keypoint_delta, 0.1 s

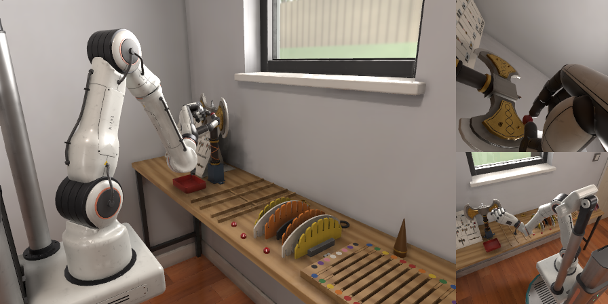R -67 228 1289, 74 -28 62, -67 -40 62, 2, tips 24 49 155, 26 81 157, 9 64 89, -14 61 80, -31 59 72. Base. Camera 555, -1 29 96, 100 4 0

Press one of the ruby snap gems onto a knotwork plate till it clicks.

R465508558512493478521493473t502512494i502490495m500500501r500500500l501500500 B500500500
